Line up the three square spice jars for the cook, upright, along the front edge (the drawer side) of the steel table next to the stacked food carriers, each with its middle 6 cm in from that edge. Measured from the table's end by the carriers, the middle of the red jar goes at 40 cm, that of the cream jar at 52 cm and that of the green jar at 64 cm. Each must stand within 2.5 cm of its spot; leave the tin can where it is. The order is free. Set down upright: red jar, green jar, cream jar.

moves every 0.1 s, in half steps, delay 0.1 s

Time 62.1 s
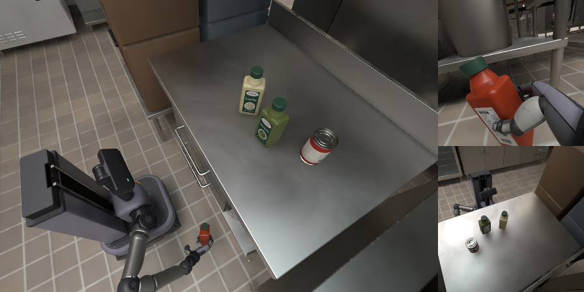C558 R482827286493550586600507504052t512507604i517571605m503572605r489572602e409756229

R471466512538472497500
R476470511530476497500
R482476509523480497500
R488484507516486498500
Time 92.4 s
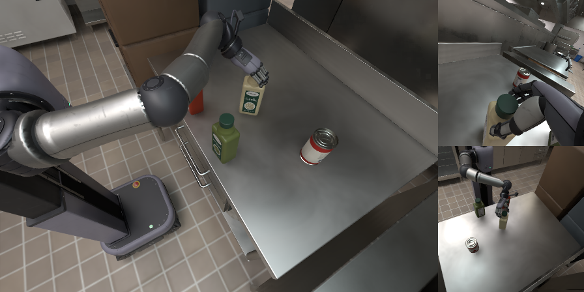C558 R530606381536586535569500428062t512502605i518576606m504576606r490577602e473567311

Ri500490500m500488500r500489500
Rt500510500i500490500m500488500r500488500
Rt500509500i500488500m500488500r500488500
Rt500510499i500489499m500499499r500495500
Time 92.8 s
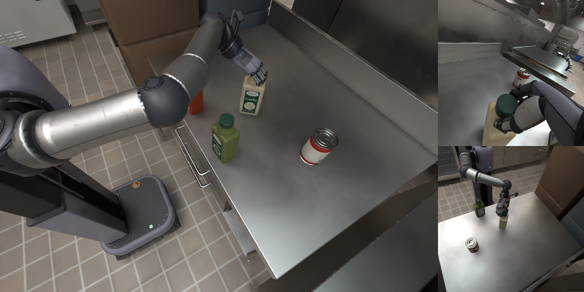C558 R530606381536586535569500428040t512512605i518565606m504564606r490563603e473567311

Rt500499500i500498500m500497499r500495500
Rt501515497i499492498m500493497
Rt503528492i499484495m500488496
Rt503529492m500489497
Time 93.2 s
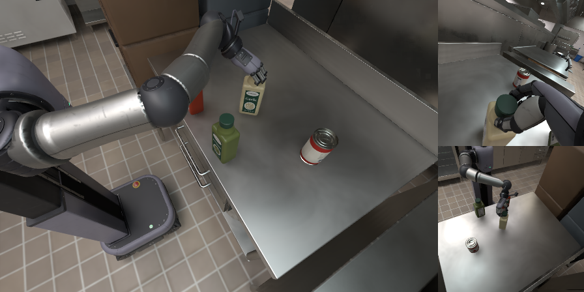C558 R530606381536586535569500428035t512514605i518562606m503563605r490557603e473567311

R497490502t503529491i499481495m500487497r500497500
R497474502t503530491i499480495m501486497
R494458499t503528492i499481495m501487497
R489442496t504533489i500479494m501486496r500494498e498482494
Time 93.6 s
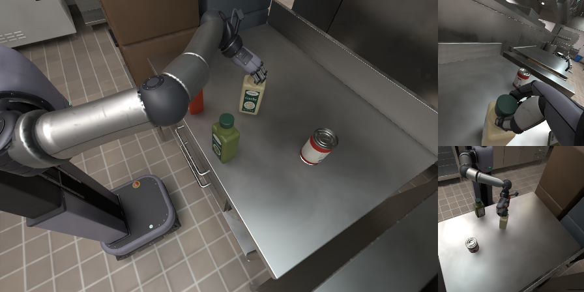C558 R530604381536587535569500428035t512514605i517561606m503562606r489555603e473566311

R486444491t504537486i499478492m501486495
R488460494t505540483i499476491m501485494
Rr501497499
hold
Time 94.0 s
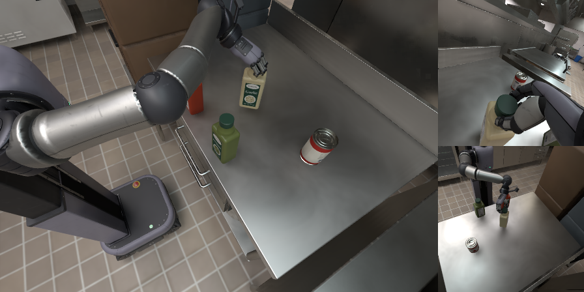C558 R529597380536586535569500428034t512514605i517561606m503562606r489553602e473564310

hold
Rt504538485i500476492m501485495
Rt503536487i500478493
Rt503534488i499479493m501487495
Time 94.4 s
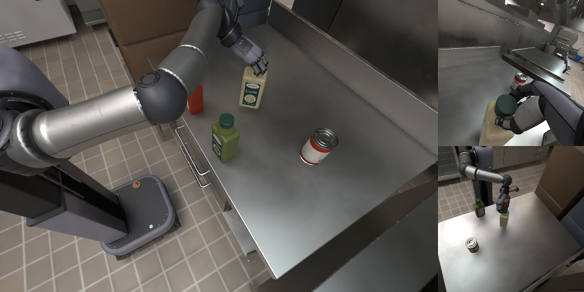C558 R529597380536586535569500428034t513514604i519561606m503562606r490553602e473564310

R491494494t502531490i498481494m500488496r500498499
R479496489499498498500t502529491i498482495
R463494478499492498500i499482495
R450494467499480498500t502528492r500499500
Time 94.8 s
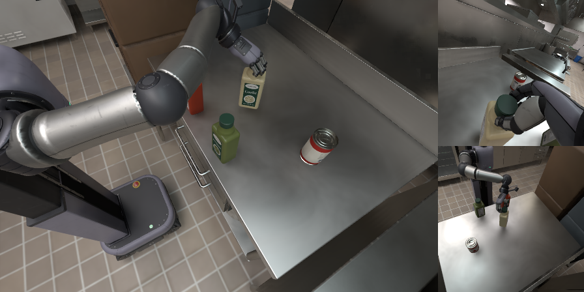C558 R526597379536586535570499429034t512514604i517561606m502561606r489553602e473564307

R439494459498470501500t502530491
R432496454498462501500t502531490i500481494
R428496452496456501500t503536487i499478493m501486496r500497499
R427494453496454501500t504538485i499477492m501485495
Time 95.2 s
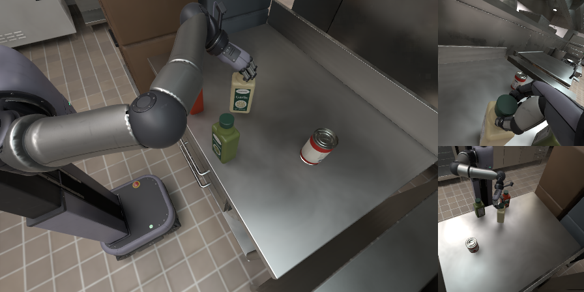C558 R516597372529587540583499444034t512514604i518561606m502562606r489553602e474563293

R428494454496452501500t504539485i499476492
R429496456496452501500r501497499e487516404
R431496455497452500500e483518408
R429500453497452500500t504537486i499477492m502486495
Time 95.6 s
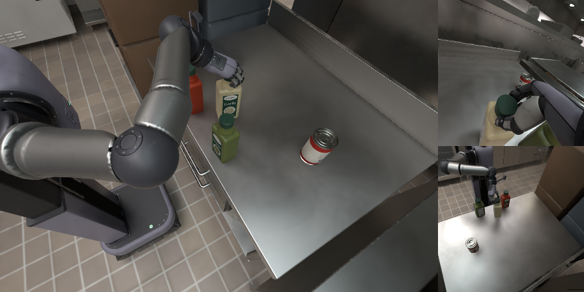C558 R506597366518588544594498465034t512514604i518561606m502561606r489553602e473563281

R431506455497456500500t504535488i499479493r501498500
R433512458497460502500t503533489i500480494m501487496
R443522465497470502500t503532490i500481494r500498500
R455530474498482501500t503531490m501488496r500499500
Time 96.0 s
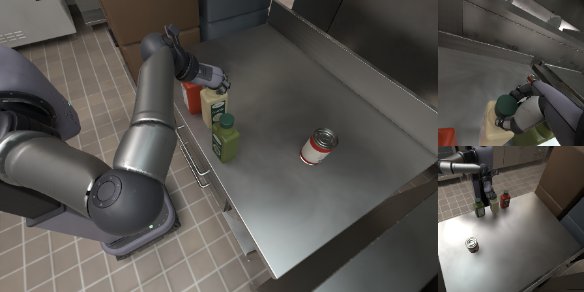C558 R495599358507589546599498489034t512514604i518561606m503561606r490553602e469567267

R471534485t503530491
R484530492i499482495r500500499
R492520496
Rr500499500
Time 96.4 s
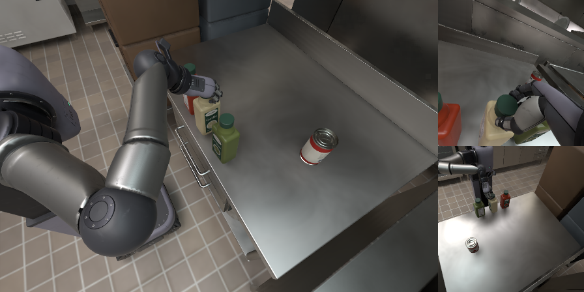C558 R490605356504589546600498494034t512514604i518561606m503562606r489554602e466570261

Rt504533489i499480494m500487496r500498500
Rt504536487i499479493m500486495
Ri499478493
Rm501486495
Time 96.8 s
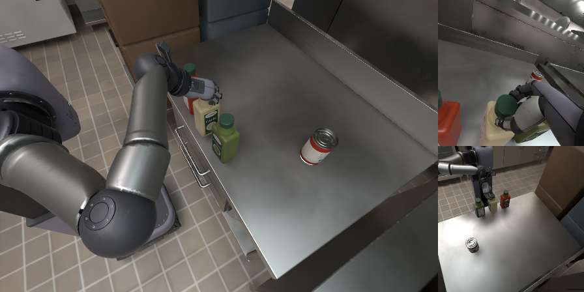C558 R490606355504589546600498494034t512514604i518561606m503561606r489553602e466570261

R497500502t503528492i499483495m501489497r500499500
R497498502t501510499i499494499m500496499
R497494502t500499500i500501500m500501500r500501500
R497484502t500498500i500502500m500502500r500503500
R496468501t500497500i500503500m500504500r500504500
R492444496t500496500i500504500m500504500r500505500
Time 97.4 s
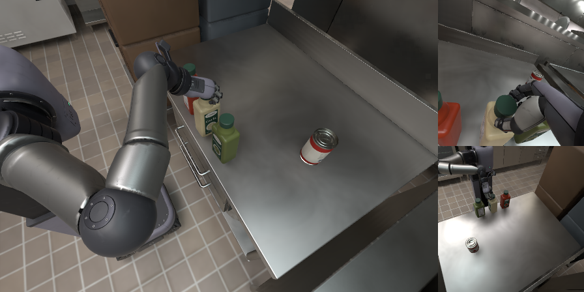C558 R490604356504589546600498494039t512512605i518564606m503564606r489555602e466569261

R486420488t501491499i500511499m500510499r500514500
R471406472t501486499i500517499m500517499r500521501
R455402457t501484500i499516500m501518499r501520501e476482468
R442416444r501517499
